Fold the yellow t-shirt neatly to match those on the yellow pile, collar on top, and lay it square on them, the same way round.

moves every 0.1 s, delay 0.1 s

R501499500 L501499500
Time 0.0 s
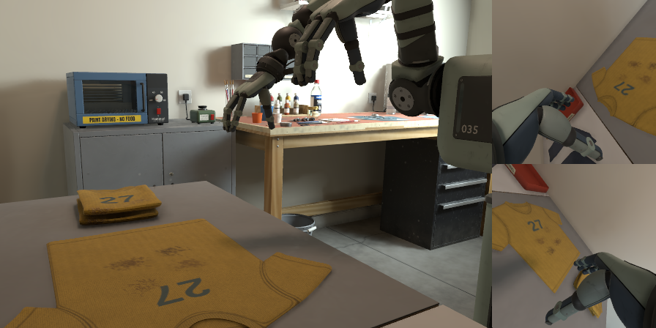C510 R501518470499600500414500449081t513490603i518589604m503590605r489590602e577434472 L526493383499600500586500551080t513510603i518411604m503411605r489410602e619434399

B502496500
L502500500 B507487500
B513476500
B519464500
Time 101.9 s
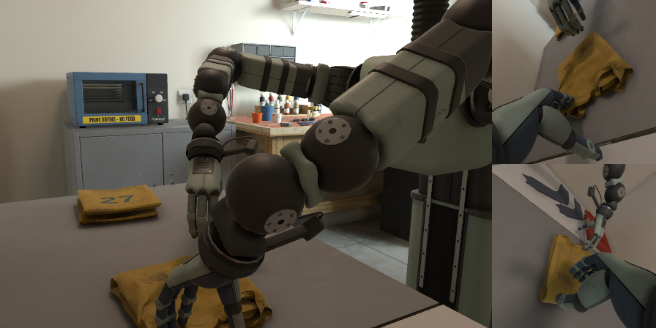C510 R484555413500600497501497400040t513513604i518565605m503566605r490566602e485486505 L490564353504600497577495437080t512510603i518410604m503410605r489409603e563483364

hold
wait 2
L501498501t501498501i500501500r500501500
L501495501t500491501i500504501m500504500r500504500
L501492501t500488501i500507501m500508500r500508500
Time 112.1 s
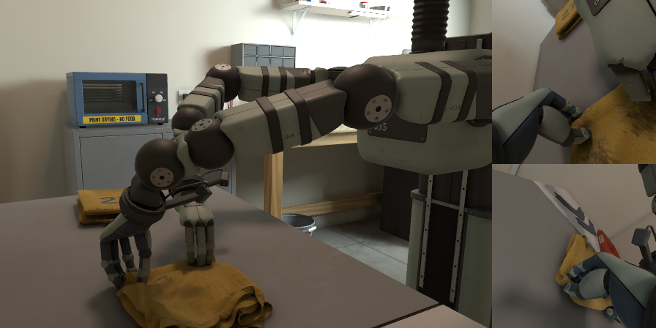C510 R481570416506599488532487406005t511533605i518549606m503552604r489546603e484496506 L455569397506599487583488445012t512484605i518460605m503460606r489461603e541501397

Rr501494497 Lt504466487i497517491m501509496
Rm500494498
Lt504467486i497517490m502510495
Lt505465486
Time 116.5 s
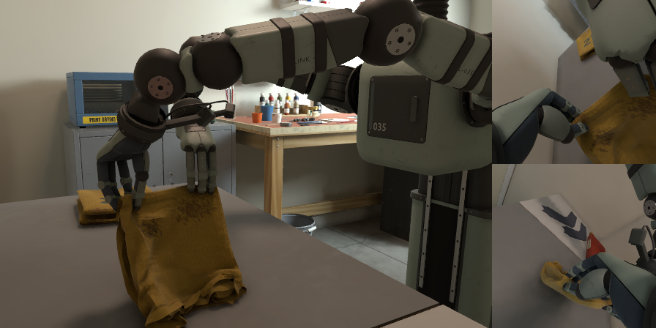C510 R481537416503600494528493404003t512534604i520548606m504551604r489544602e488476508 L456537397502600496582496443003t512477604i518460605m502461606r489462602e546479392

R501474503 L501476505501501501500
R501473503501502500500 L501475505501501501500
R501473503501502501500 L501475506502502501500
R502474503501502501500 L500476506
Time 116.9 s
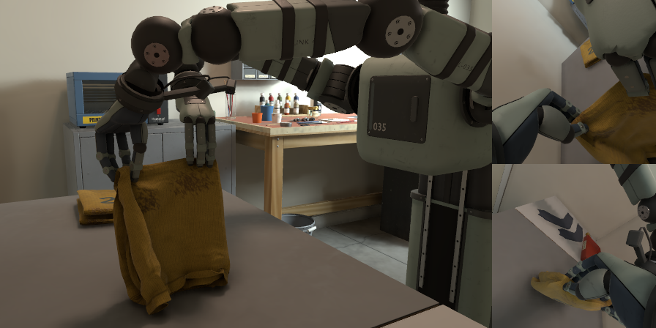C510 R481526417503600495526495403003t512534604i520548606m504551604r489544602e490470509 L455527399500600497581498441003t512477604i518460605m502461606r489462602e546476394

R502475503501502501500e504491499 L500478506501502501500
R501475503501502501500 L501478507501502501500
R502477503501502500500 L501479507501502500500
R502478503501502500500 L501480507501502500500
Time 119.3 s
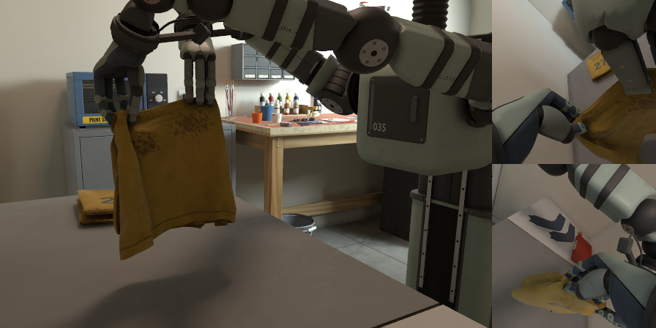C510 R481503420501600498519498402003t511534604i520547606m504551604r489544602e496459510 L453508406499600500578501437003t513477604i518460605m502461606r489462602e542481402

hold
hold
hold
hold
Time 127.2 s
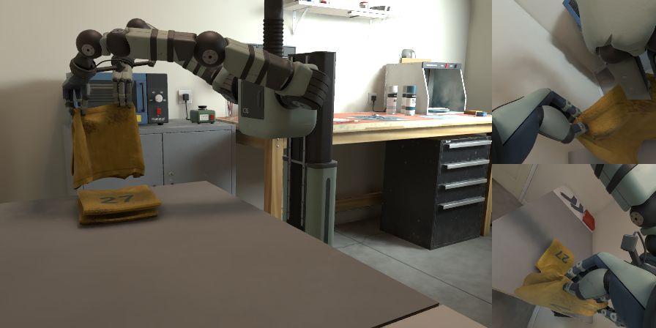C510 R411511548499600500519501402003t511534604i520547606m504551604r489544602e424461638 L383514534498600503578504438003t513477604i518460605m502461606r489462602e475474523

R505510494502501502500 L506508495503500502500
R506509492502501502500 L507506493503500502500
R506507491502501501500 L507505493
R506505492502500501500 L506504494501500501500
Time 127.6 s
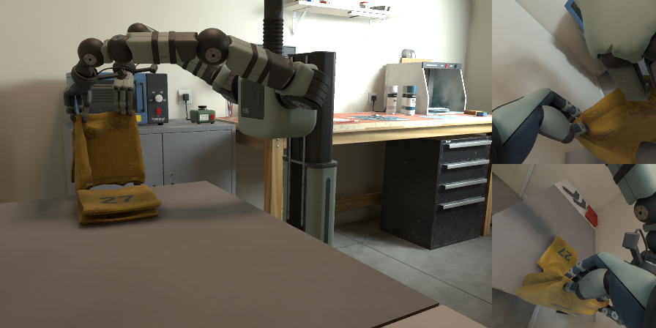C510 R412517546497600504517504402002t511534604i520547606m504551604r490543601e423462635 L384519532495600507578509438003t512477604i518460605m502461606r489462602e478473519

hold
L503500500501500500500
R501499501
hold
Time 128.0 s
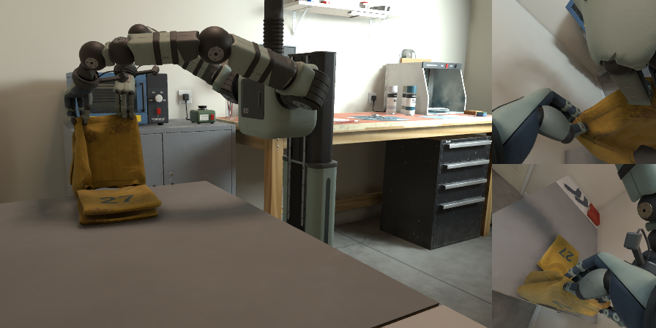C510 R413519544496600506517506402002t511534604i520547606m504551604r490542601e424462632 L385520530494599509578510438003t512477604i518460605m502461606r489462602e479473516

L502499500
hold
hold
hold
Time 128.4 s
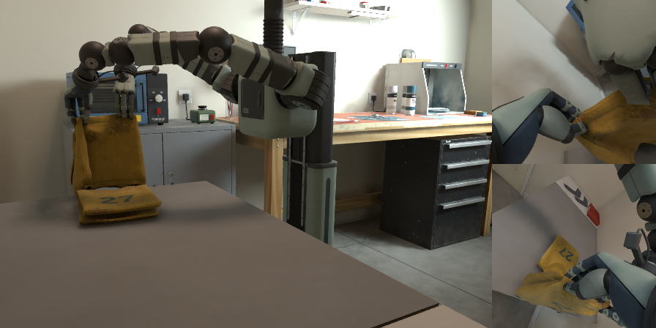C510 R413518544496600506517506402002t511534604i520547606m504551604r490542601e424462632 L385520530494599509578510438003t512477604i518460605m502461606r489462602e479473516

hold
hold
hold
hold
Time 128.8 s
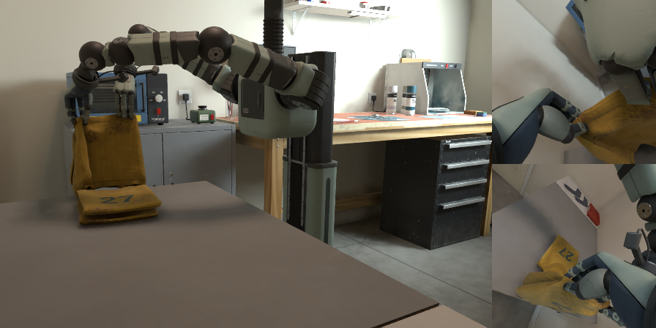C510 R413518544496600506517506402002t511534604i520547606m504551604r490542601e424462632 L385520530494599509578510438003t512477604i518460605m502461606r489462602e479473516

hold
B500503500
B501513500
B502529500
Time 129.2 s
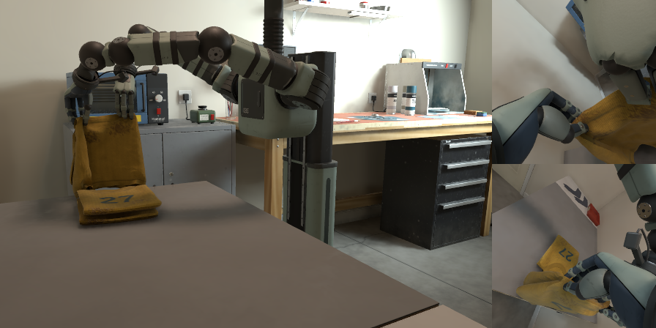C510 R413518544496600506517506402002t511534604i520547606m504551604r490542601e424462631 L385520530494599509578510438003t512477604i518460605m502461606r489462602e479473516

B503543500
B504550500
B504549500
B503540500
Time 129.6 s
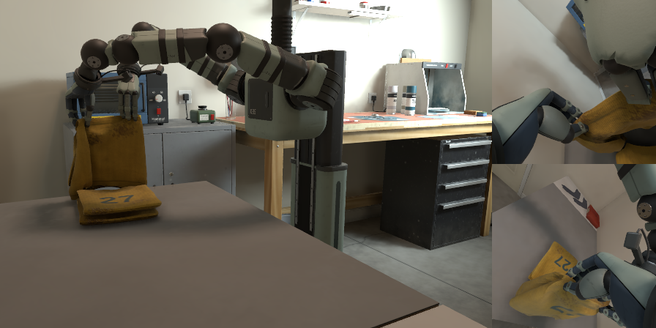C510 R421518528496600506517506402002t511534604i520547606m504551604r490542601e431462616 L393520514494599509578510438003t512477604i518460605m502461606r489462602e487473501

B502526500
B501510500
hold
hold
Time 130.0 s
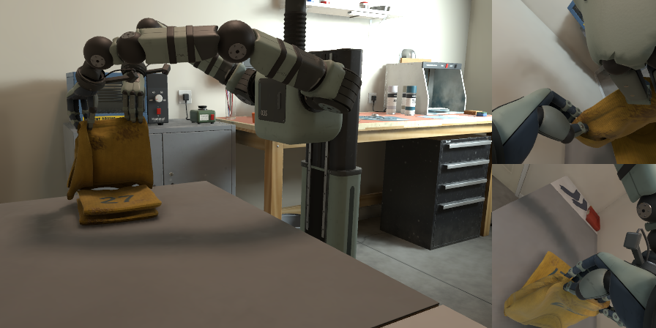C510 R427518516496600506517507402002t511534604i520547606m504551604r490542601e437462606 L399520502494599509578510438003t512477604i518460605m502461606r489462602e492473490

hold
hold
hold
hold
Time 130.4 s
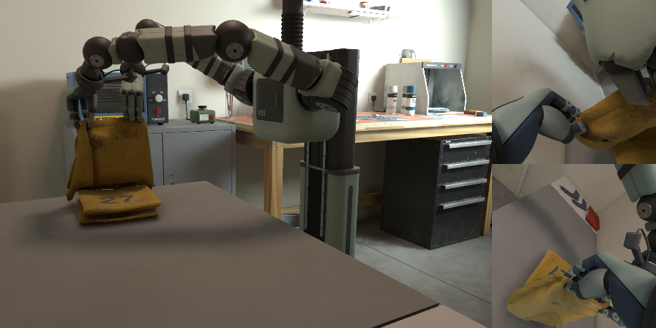C510 R426518518496600506517506402002t511534604i520547606m504551604r490542601e437462606 L398520504494599509578510438003t512477604i518460605m502461606r489462602e492473490

hold
hold
hold
hold
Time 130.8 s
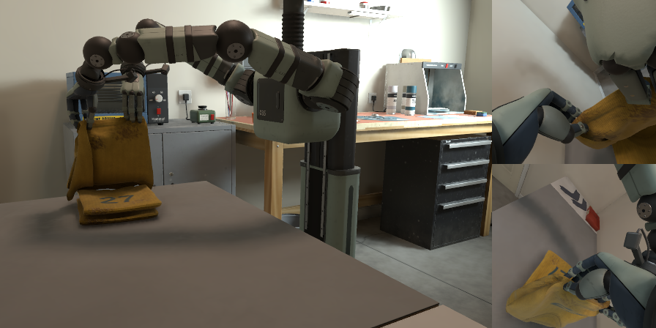C510 R426518518496600506517506402002t511534604i520547606m504551604r490542601e437462606 L398520504494599509578510438003t512477604i518460605m502461606r489462602e492473490

hold
R504502496501500501500 L504501496501500501500
R505504493 L506504493
R506506490502501501500 L507505490502500501500
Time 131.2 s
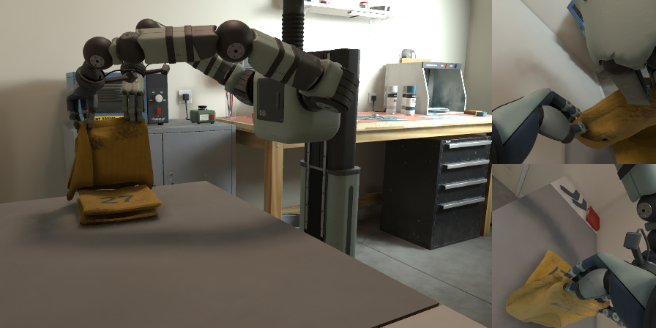C510 R426519517495600506517507402002t511534604i520547606m504551604r490542601e437462605 L399521503494599509578511438003t512477604i518460605m502461606r489462602e492473489

R507507489503501501500 L507506489503500502500
R508508488503501502500 L508508488503500502500
R508509487502501502500 L509508488502500502500
R508511487503500502500 L508509487503500502500
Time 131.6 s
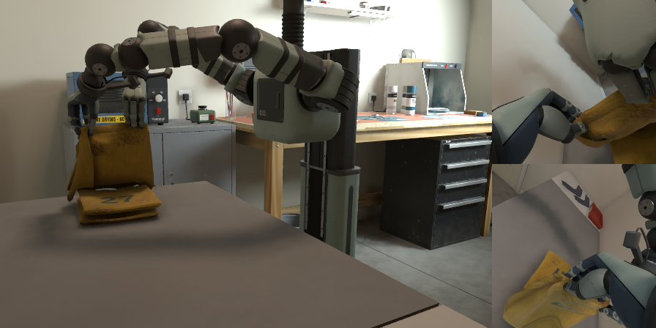C510 R429522512494599510515511402002t511534604i520547606m504551604r490542601e438461599 L401524499492599513578514439003t512476604i518460605m502461606r489462602e495473484

R508511487503500502500i496480491 L508510487503500502500
R509512485503501503500 L509512486503501502500
R509513485503501503500 L509512486503501502500
R509514485503501502500i497479490m500493497 L509513486504500502500
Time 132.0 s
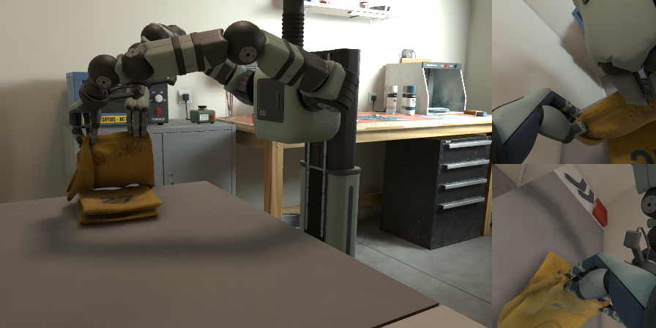C510 R432527506491598514514516402002t511535604i519547606m504551604r490542601e440462590 L404529493489598517577519439003t512476604i518460605m502461606r489462602e498475478

R508515486504501502500 L508514486504500502500
R508515486504500502500 L508515487504500502500t504467486
R508516486503500502500 L508515487504500502500
R508516487503501503500 L508515487503500502500
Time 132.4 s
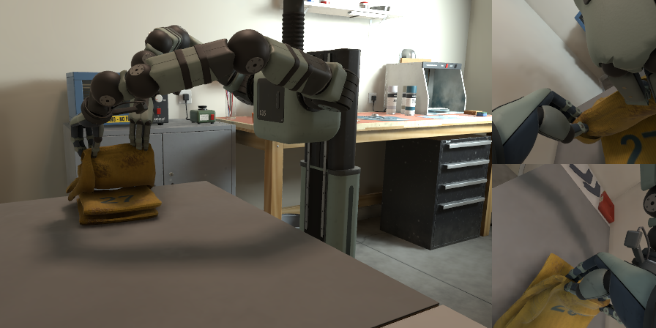C510 R435534499488597520513522403002t509535604i517547606m503551604r490542601e443464579 L407535486486596523576525440003t512476604i518460605m502461606r489462602e500480472

R507516488503501503500 L507515488503500503500
R507515489503500502500 L507514490503500502500
R506515490503500502500 L506514491503500502500
R506515492502501502500 L506515492503500502500
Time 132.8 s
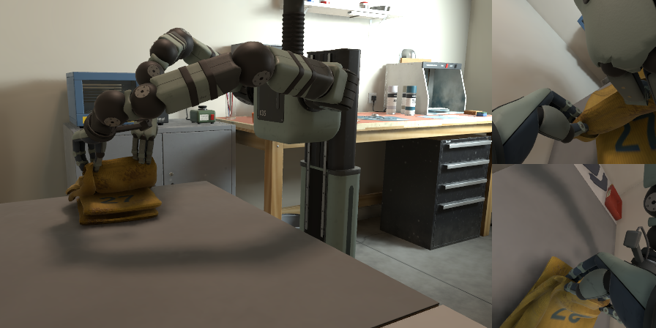C510 R438541494484596525511527404002t509535604i517547606m503551604r490542601e447467570 L410542481483595528575531442003t512476604i518460605m502460606r489462602e502487468

R505514493502501502500 L505514492
R505514493 L505512494502500501500
R504513494501501501500e504514487 L504511495502500501500
R503511496501501501500 L504510495502499501500
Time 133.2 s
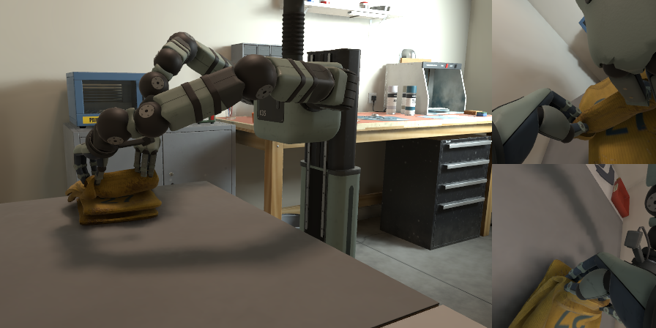C510 R440548489482594529509531405002t509535604i517547606m503551604r490542601e451471563 L412549477481593532574535443003t512476604i518460605m502460606r489462602e504493466

R503509497502500501500 L504508497
R502505499501500501500 L503504499
hold
hold
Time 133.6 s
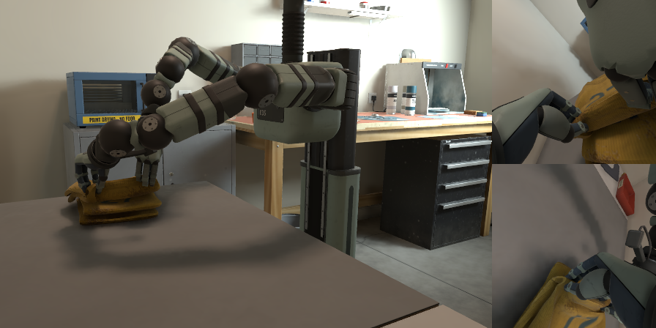C510 R441553487481593531508533406002t509535604i517547606m503551604r490542601e452474560 L413552475480592533575536444003t512476605i518460605m502460606r489462602e504497465

hold
hold
hold
L500499503
R500499503 L499499504
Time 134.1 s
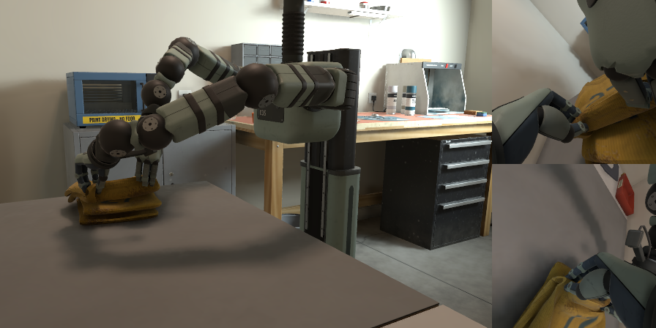C510 R441552488481593531508532406002t509535604i517547606m503551604r490542601e452474560 L413552475480592533575536444003t512476605i518460605m502460606r489462602e504497465

hold
hold
hold
hold
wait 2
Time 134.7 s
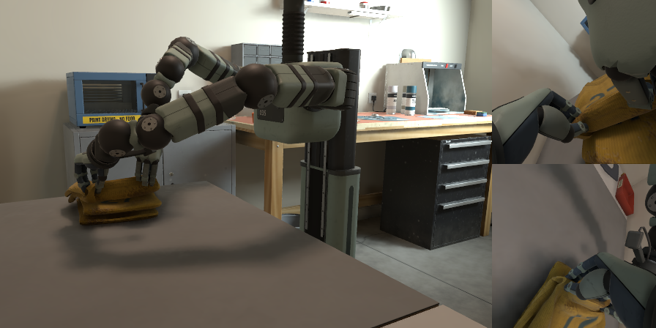C510 R441552488481593531508532406002t509535604i517547606m503551604r490542601e452474560 L412552475480592533575536444003t512476605i518460605m502460606r489462602e504497465

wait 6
R502502500 L502501500501500501500
R503504498501500500500 L503504498
R503506497 L504506497501500501500
R503507496501500501500 L504507496501500502500
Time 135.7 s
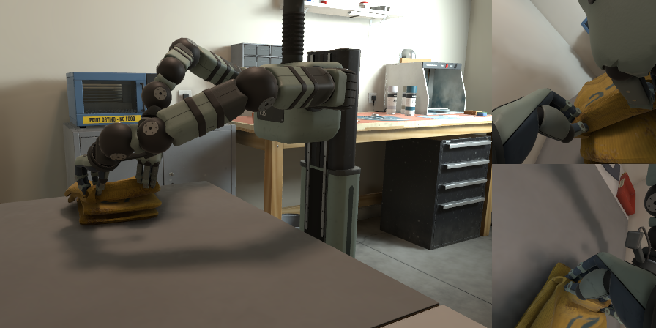C510 R442554487481593531508533406002t509535604i517547606m503551604r490542601e453475559 L413554474479592534574538445003t512476605i518460605m502460606r489462602e504499465

R504508496501500501500 L505507496502500502500
R504507496501500501500 L505507496
R503506497501500501500 L504507496501500501500
R503505498 L504506497501500500500
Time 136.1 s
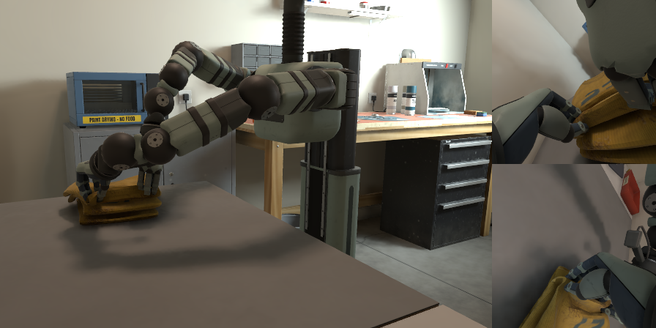C510 R443557485480592533508535407002t509535604i517547606m503551604r490542601e455478555 L414557472477590537573541445003t512476605i518460605m502460606r489462602e505503464

R502503499 L503505498
hold
hold
hold
hold
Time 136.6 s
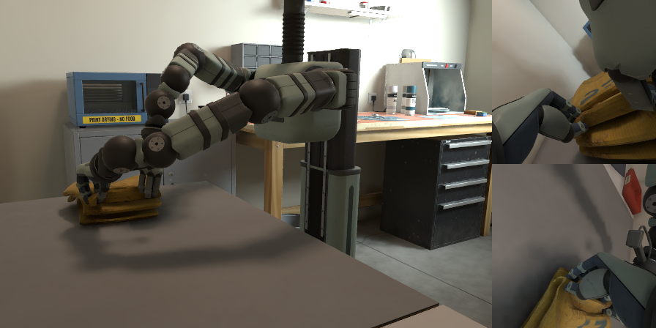C510 R443558484479592533508535407002t509535604i517547606m503551604r490542601e457479554 L414557472476590538573542446003t512476605i518460605m502460606r489462603e505505464

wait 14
R500498501t507526487i499482492m500495498r500501500 L503501500t504470488i497516492m502509495r500498500
R501497500500500499500t505510495i500495497m500502500r500509502 L503499499499500498500t502483495i499501499m501496499r499491501
R501497500499500499500t503488500i500513500m500511501r500515502 L503499499498500497500t500503499i500484501m500482499r498480501
R501497500t503478501i499520500m500513501r500517501 L503498500t500513500i500476500m499477499r499478500
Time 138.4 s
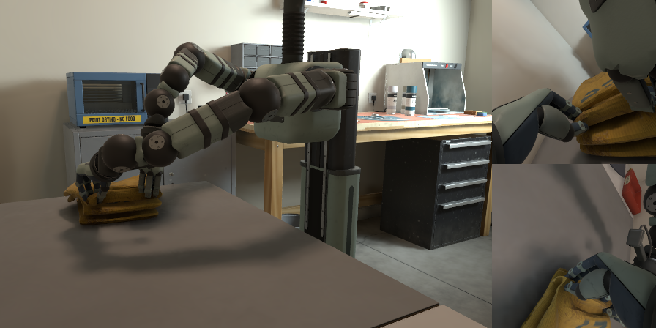C510 R444558484480592533508535407004t510535604i518549606m503553605r490547602e457479554 L415557471478590537573540445005t512474604i518456606m504455607r489457603e505504464

R501496501498500499500t503476501i499518499m500512501r500513500 L502497501499500499500t500516500i499480499m499481499r501484500
Rt501485500i500509499m500506500r500509500 L502497501498500499500t500511500i499486498m500490499r502493499
R500498501t500495500i500502499m500502500r500506500 L502497501t500503500i499495499r501494499
R501498500499500499500i500499500 L502497501498500499500i500499500
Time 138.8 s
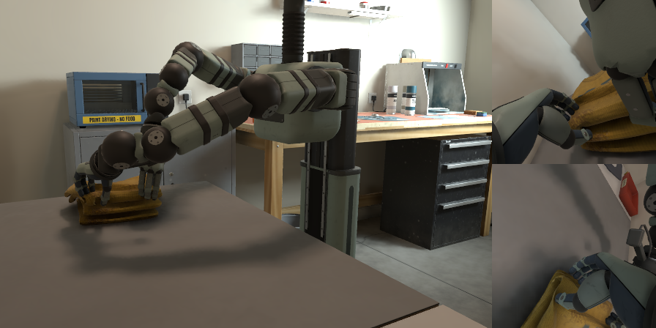C510 R444557483481593531508533406041t513513604i518567605m503566606r490562602e456478555 L415556470479591535574538445039t512487604i518435605m503435605r489438603e505502464

R502499500498500499500t500501500 L502498500
R502499500
R501499500498500499500 L502498501498500499500
R501499500
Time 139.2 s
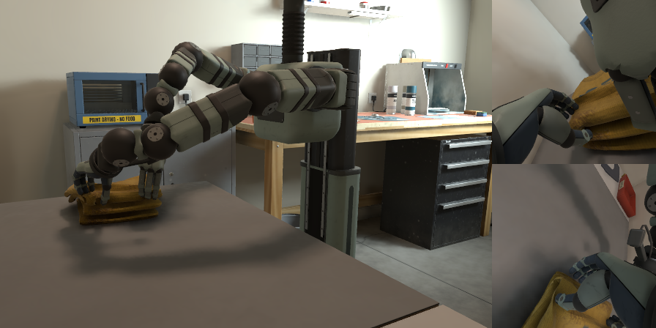C510 R444556482482594530509531405041t513513604i518566605m503566605r490566602e455478555 L416556470481592533575536444040t513487604i518434605m503434605r489434602e505501464

R502498501499500499500 L502498501
R502498500498500499500 L502499500499500499500
R501498500 L502497499498500499500
R501498501498501499500 L502496500497500499500
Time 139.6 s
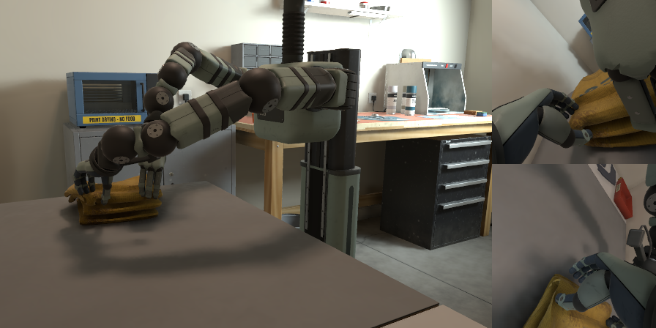C510 R445556482484595527509529405040t513513604i518566605m503566605r490566602e454478556 L416555469482593532575534443040t513487604i518434605m503434605r489434602e505499463

R501495500497501499500 L502496500496499498500
R502493500496501498500 L502494500496499498500
R502492501495502498500 L502492500496500498500
R502491502495502498500 L503491500496500497500
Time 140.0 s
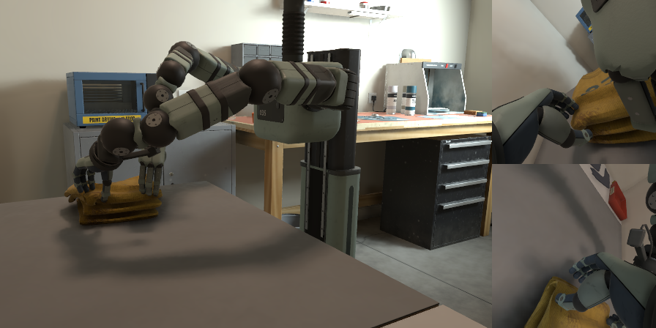C510 R445554481487596523508524403040t513513604i518566605m503566605r490566602e453478558 L417554468484595526577529442040t513487604i518434605m503434605r489434602e506495464

R502490503495502498500 L503490499496499497500
R502489503495502498500 L503490499495499497500
R502488505495503498500 L503489499495499497500
R503488507495504498500 L503488499496499497500
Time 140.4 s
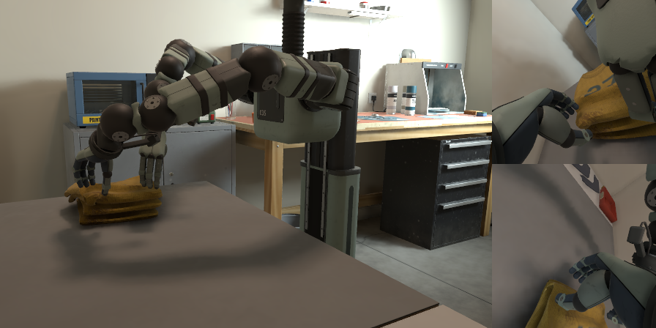C510 R446550481490598516506517402040t513513604i518566605m503566605r490566602e449476563 L418550466488597520578521442040t513487604i518434605m503434605r489434602e506489464

R505487509495504498500e490498513 L503487498496499498500
R506486510495504498500e489499515 L504486497495499498500
R506485512496504498500 L505485497495498497500
R506485513496503498500 L504484498496499497500
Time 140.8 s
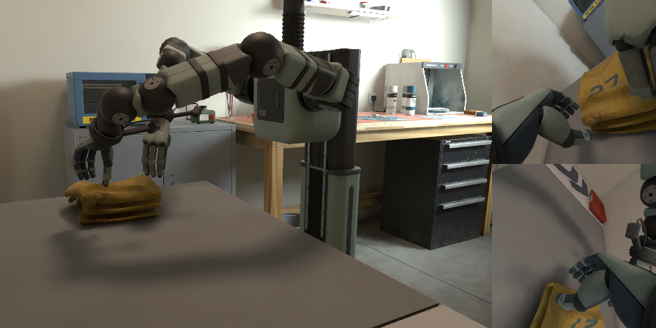C510 R448544485494599509500509400040t513513604i518566605m503566605r490566602e444474569 L419544464492599513580514442040t513487604i518434605m503434605r489434602e506482466

R504491508497502499500 L503490499
R502497503 L501497501499500499500
L501500500
hold
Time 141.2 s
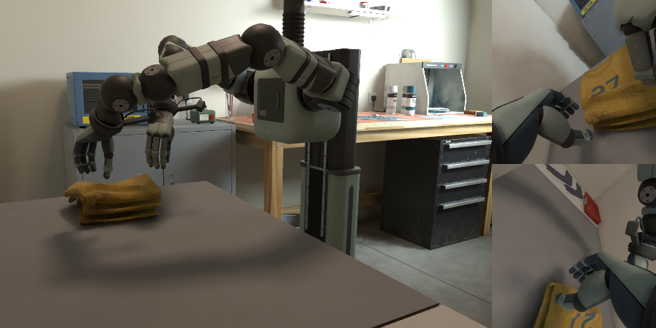C510 R449541487496600506497506400040t513513604i518566605m503566605r490566602e442472574 L420541464494599510581511442040t513487604i518434605m503434605r489434602e507478467

hold
R501499502
hold
R501499502
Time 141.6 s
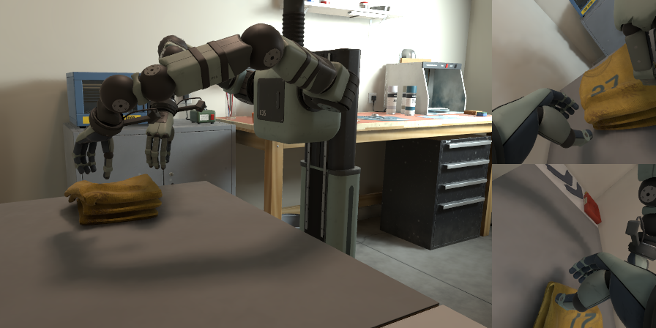C510 R449541487496600506497506400040t513513604i518566605m503566605r490566602e442472574 L420541463494599510581511442040t513487604i518434605m503434605r489434602e507478467

hold
hold
R498498510498499500500
R496496518496498499500
R494495523494498499500
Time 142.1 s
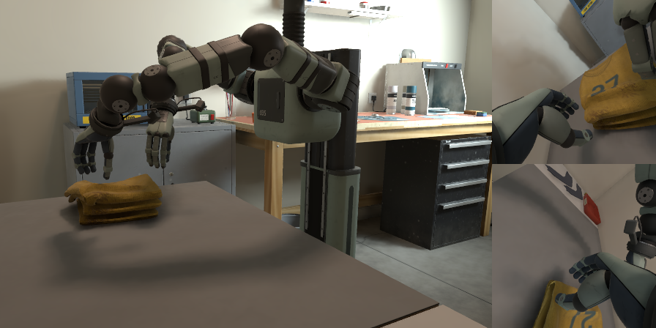C510 R449541489496600504498504400040t513513604i518566605m503566605r490566602e441471576 L420541463494599510581511442040t513487604i518434605m503434605r489434602e507478467

R493495525493497499500
R492495527493497499500
R490495528493497498500
R488496530492497498500
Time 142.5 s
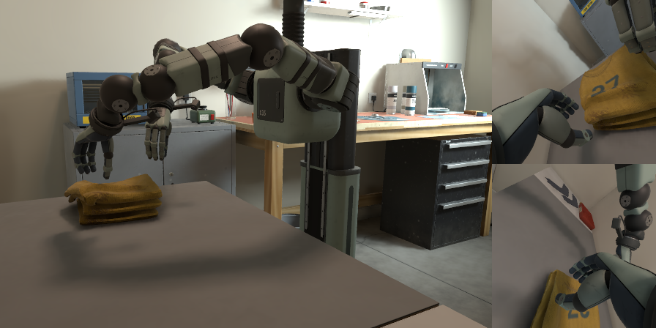C510 R445539500498600494502494400040t513513604i518566605m503566605r490566602e434472591 L420541464494599510581511442040t513487604i518434605m503434605r489434602e507478467

R486497531491496499500e489516546
R485497532491496499500e492519548
R484498533491496498500
R483499532491496498500
